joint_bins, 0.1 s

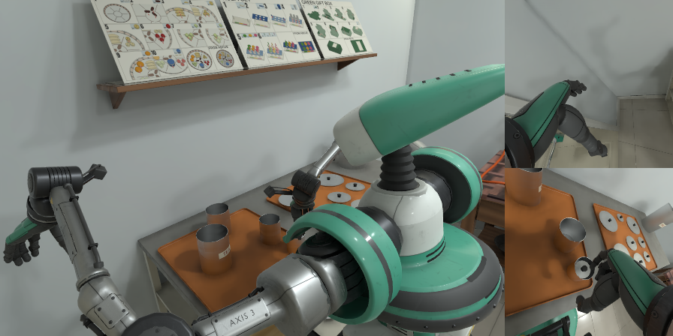R joints 117 26 -106 128 -99 97 -40, 364 -45 109, -10 9 -99, 75 -65 -13, 41, tips 16 7 121, 15 83 119, 7 44 74, -10 40 66, -21 39 60. L joints 76 87 -38 90 69 -87 29, 469 576 292, 1 0 -100, -85 -53 -1, 96, tips 15 21 118, 21 -114 119, 4 -115 120, -12 -115 117, -28 -112 97. Torso joints 237. Base. Camera -188 558 664, 73 -58 -37, -64 -76 -7

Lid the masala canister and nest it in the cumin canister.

128 139 122 127 120 124 116 75 129 129 128 129 125 128 128 128 128 128 128 128 128 128 128 128 128 128 128 128 128 128 255 128 128 128 128 128 128 128 128 128 128 128 128 128 128 128 128 128 128 128
